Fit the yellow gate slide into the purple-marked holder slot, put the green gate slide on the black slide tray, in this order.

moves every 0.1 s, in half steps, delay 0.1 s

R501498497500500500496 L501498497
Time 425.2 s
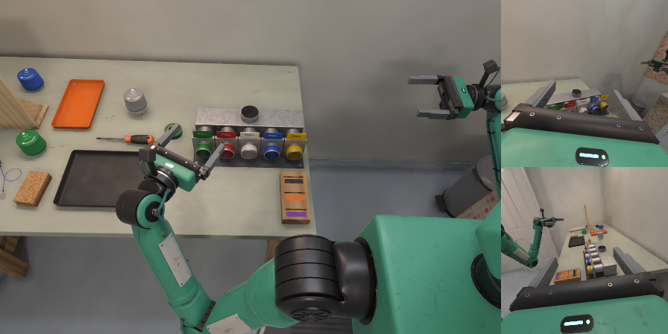C557 R613656414400508506506499600110e698709344 L476654374545507589589503455110e481728283

R492504498499500496500
R478512500500500488489
R459520503500500478500
R443528504499498469491
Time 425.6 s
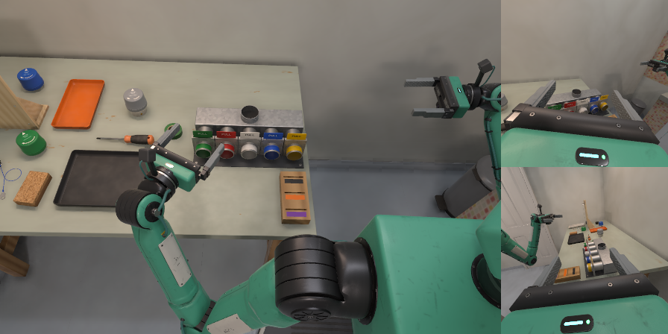C557 R610658414401513506506499600096e698708345 L476654374545507589589503455110e481728283

R434532505499498465500
R432536506499500462491
R434536505499500462500
R434534505500498464491
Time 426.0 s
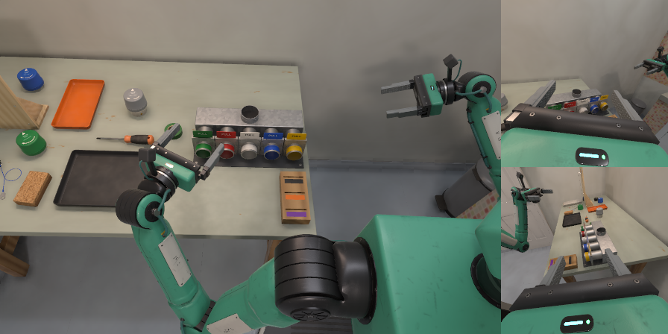C557 R596666415408539504504499600078e696700355 L476654374545507589589503455110e481728283

R436534504499498465500e453460552
R436534504498500463491e447460551
R437534505499500462500
R437532505499500462491
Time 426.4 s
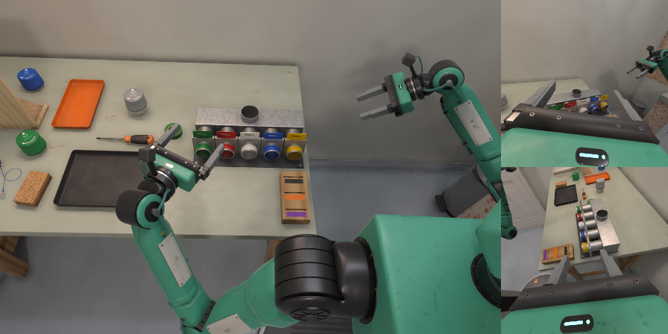C557 R581674417421562503503499600060e687691366 L476654374545507589589503455110e481727283

R437532505500498464500
R437532505500498464491
R438530504500500464500
R438530504498500463492
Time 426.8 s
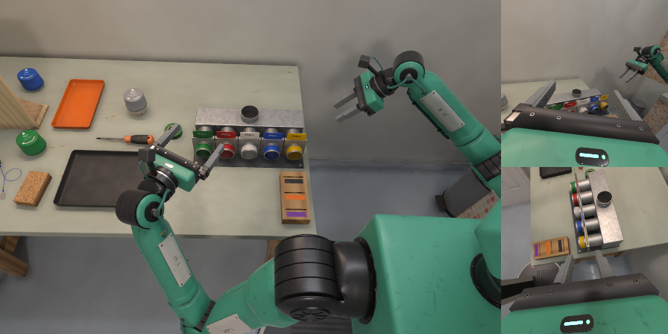C557 R567681419441581501501499600042e673681376 L476654374545507589589503455110e481727283

R438534504499500465500
R437542505499498465497
R440548503499498469500
R444554503502500477500e415488501
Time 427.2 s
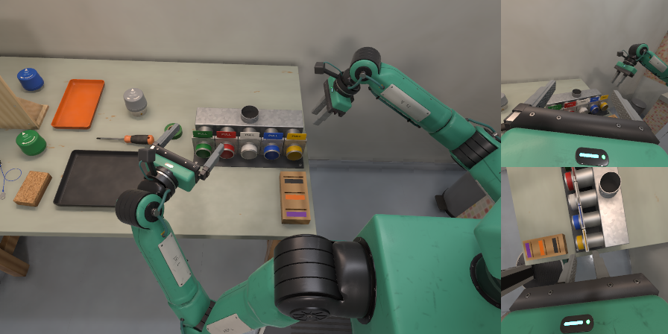C557 R553690420464593499500501600031e654670382 L476654374545507589589503455110e481727283

R459548503503500486500
R472536501500500493500
R487520502501500497500
hold
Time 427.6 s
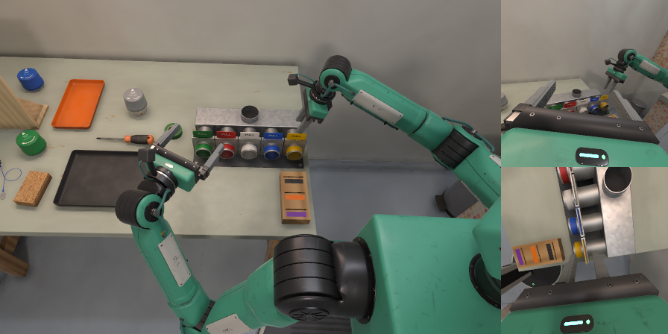C557 R545700421474597500500500600031e641669381 L476654374545507589589503455110e481728283

hold
R502498496500500500500
hold
R501502497500500500494
R501520497
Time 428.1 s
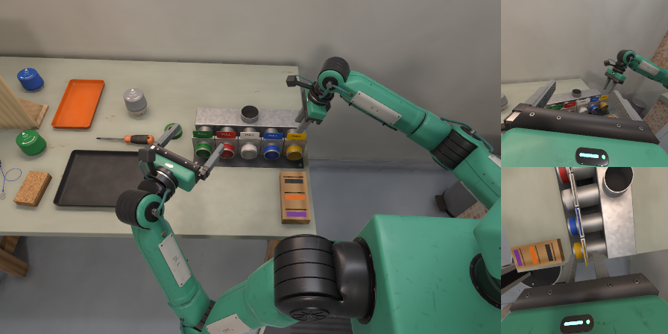C557 R545700421474597500500500600031e640669381 L476654374545507589589503455110e481728283

R499538496500500500490
R501550494
R501550497500500500495
R502542499
